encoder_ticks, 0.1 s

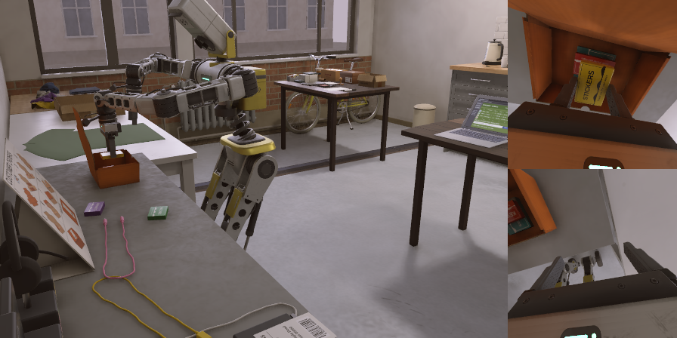R joints 107 69 -104 128 -91 84 -117, 368 -261 171, 14 0 -99, -8 -100 -1, 110. L joints 80 1 -83 61 78 -92 59, 509 -29 100, 0 0 -100, 0 -100 0, 53. Torso joints 401. Base. Camera 771 1696 563, -43 -85 -31, -89 46 -2
3269,2838,862,3507,1014,2999,721,110,2960,2060,1109,2740,2935,1006,2721,53,401,0,0,2048

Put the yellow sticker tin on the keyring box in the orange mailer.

3269,2838,862,3507,1014,2998,720,110,2930,2048,1072,2699,2925,1062,2699,51,401,0,0,2048
